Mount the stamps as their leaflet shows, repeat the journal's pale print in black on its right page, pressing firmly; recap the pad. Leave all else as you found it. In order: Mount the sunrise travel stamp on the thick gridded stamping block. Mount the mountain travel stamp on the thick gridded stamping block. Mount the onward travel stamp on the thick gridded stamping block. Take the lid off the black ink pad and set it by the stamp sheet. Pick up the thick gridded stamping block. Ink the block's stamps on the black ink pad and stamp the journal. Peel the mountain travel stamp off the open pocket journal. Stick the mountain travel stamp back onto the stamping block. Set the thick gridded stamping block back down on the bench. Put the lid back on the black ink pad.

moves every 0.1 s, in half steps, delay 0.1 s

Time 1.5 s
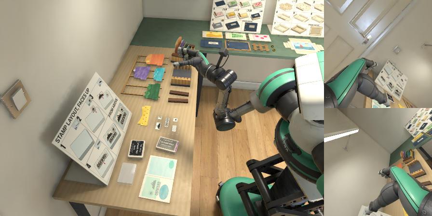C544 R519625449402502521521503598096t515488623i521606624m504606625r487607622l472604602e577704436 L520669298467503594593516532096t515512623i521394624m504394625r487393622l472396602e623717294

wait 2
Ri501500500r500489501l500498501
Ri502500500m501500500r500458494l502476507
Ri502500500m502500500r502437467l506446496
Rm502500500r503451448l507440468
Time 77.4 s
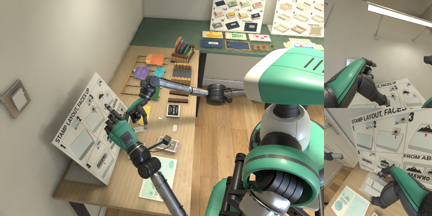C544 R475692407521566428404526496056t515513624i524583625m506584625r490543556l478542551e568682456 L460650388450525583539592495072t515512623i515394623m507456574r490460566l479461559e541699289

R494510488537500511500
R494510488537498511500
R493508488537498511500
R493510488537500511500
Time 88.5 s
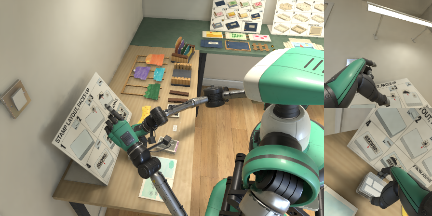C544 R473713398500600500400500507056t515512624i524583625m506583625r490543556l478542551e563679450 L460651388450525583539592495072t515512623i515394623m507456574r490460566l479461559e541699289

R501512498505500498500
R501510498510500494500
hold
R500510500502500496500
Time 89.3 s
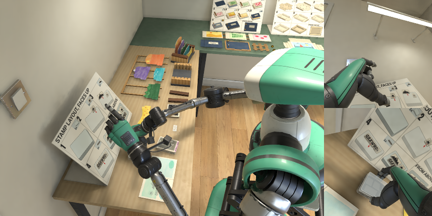C544 R473714397502600498400502506056t515512624i524583625m506583625r490543556l478542551e563679448 L460650388450525583539592495072t515512623i515394623m507456574r490460566l479461559e541699289

R504510500502500505500
R504510500507500512500
R503510499506500510500
R502512501
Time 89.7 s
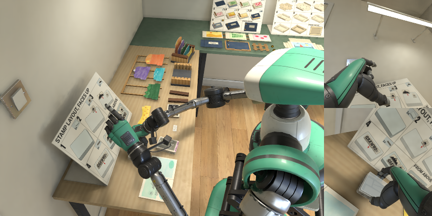C544 R473713397497600500400497506056t515512624i524583625m506583625r490543556l478542551e564681450 L460650388450525583539592495072t515512623i515394623m507456574r490460566l479461559e541699289

L498500499
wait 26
Rt504538490i497481498m500482496
hold
hold
hold
hold
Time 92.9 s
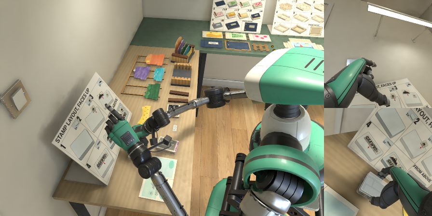C544 R473713397496600500400496506056t515512624i523583625m506583625r490543556l478542551e564681450 L460650388450525583539592495072t515512623i515394623m507456574r490460566l479461559e541699289

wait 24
Rt503538490i499480497m499481496
hold
hold
hold
hold
hold
hold
R499500502500502496500
R499488502500502491500
R503470499
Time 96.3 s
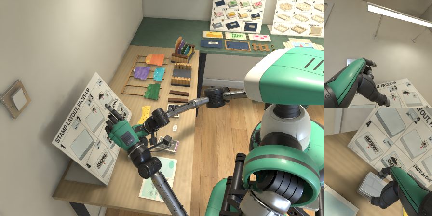C544 R473713397498600500400498507056t515512624i524583625m506583625r490543556l478542551e564681450 L460650388450525583539592495072t515512623i515394623m507456574r490460566l479461559e541699289

R511456490502502501500e492480503
R538466467505504507500e500494504
R563484446510508511500e504510497
R582498431506510505500e506520487
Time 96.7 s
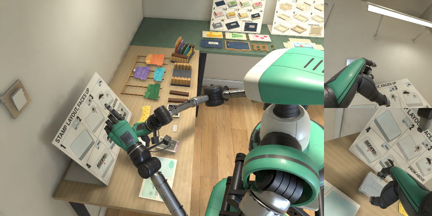C544 R478707394497600503400497509056t515512624i524583625m506583625r490543556l478542551e563678450 L460650388450525583539592495072t515512623i515394623m507456574r490460566l479461559e541699289

R586500428500512500500e501520479
R584502431496512494500
R575506441494512490500
R552514461494508490500
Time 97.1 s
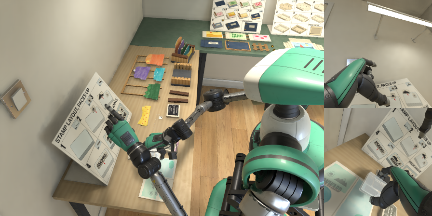C544 R493707382496600503401495516056t515512624i524583625m506583625r490543556l478542551e564682446 L460650388450525583539592495072t515512623i515394623m507456574r490460566l479461559e541699289

R527524480496504494500
R510520494499502497500
hold
hold
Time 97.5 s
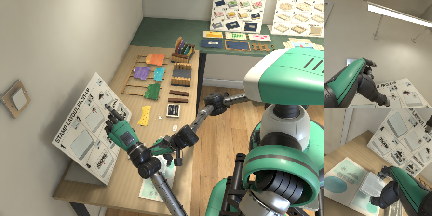C544 R500710376500600501402500520056t515512624i524583625m506583625r490543556l478542551e565686443 L460650388450525583539592495072t515512623i515394623m507456574r490460566l479461559e541699289

Rt502538490m500481496
hold
hold
hold
hold
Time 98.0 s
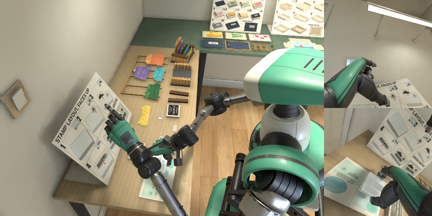C544 R500710376500600501402500520056t515512624i524583625m506583625r490543556l478542551e565686443 L460650388450525583539592495072t515512623i515394623m507456574r490460566l479461559e541699289

hold
hold
hold
hold
hold
hold
hold
hold
hold
hold
hold
hold
hold
hold
hold
hold
hold
hold
hold
hold
Rt504538490
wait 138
R500514504500498500500
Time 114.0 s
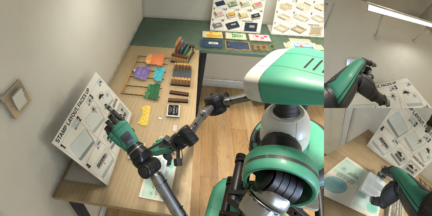C544 R500710376500600501402500520056t515512624i524583625m506583625r490543556l478542551e565686443 L460650388450525583539592495072t515512623i515394623m507456574r490460566l479461559e541699289

R501526507
R501530507502498501500
R500524504502498501500
R499520502
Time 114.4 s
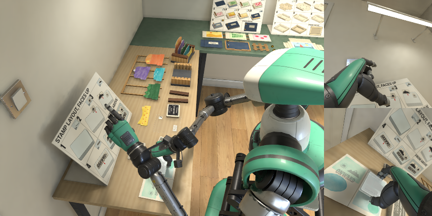C544 R500715377500600501402500519056t515512624i524583625m506583625r490543556l478542551e566687445 L460650388450525583539592495072t515512623i515394623m507456574r490460566l479461559e541699289

R500516500
R500520500
R500526500501500498500
R500526500504500495500
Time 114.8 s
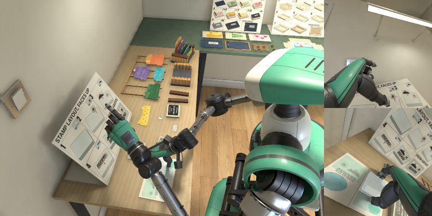C544 R500716377500600501402499518056t515512624i524583625m506583625r490543556l478542551e567688445 L460650388450525583539592495072t515512623i515394623m507456574r490460566l479461559e541699289

R500524500507500495500
hold
R501524503502500496500
R501524503495500497500e507506512
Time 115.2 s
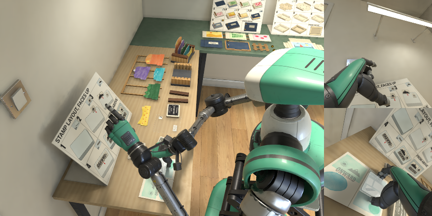C544 R500716377501600504402501518056t514512624i524583625m506583625r490543556l478542551e566687443 L460650388450525583539592495072t515512623i515394623m507456574r490460566l479461559e541699289

R502524505489500499500
hold
hold
R502524501504500502500
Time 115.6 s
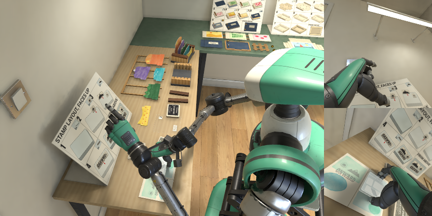C544 R500716377501600498402501518056t515512624i524582625m506583625r490543556l478542551e567688446 L460650388450525583539592495072t515512623i515394623m507456574r490460566l479461559e541699289

R503524499506500505500
R503524499506500505500
R502524501
hold
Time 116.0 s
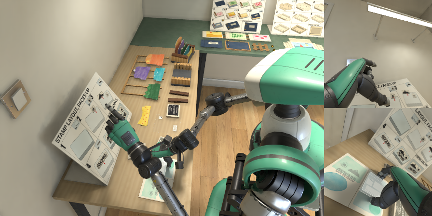C544 R500716377497600501402497518056t514512624i524583625m506583625r490543556l478542551e567688445 L460650388450525583539592495072t515512623i515394623m507456574r490460566l479461559e541699289

hold
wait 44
R501514503
R501502503
R502490501
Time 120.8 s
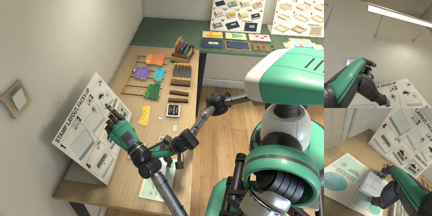C544 R500716377497600501402497518056t515512624i524583625m506583625r490543556l478542551e567688445 L460650388450525583539592495072t515512623i515394623m507456574r490460566l479461559e541699289

R502478501
R502460501497500501500
R500452504493498501500
R497458516482494500500
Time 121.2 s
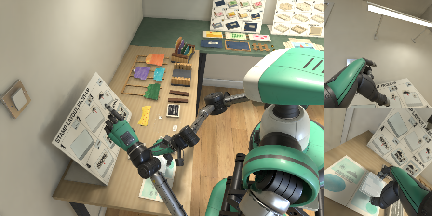C544 R500711377498600500402498518056t515512624i524583625m506583625r490543556l478542551e566687445 L460650388450525583539592496072t515512623i515394623m507456574r490460566l479461559e541699289

R494470531471490500500
R495476544465490499500e538514560 L503506504
R494474550461490497500 L508510506
R493470556461494494500 L511514505
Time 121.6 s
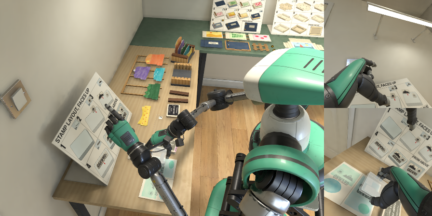C544 R499704383499598481401501512056t515512624i524583625m506583625r490543556l478542551e570688453 L460651388450525583539592495072t515512623i515394623m507456574r490460566l479461559e541699289

R493470561460498492500 L513516506
R493472561460502490500 L516520508
R494478555461502488500 L520522509
R491486547460502490500 L522526510
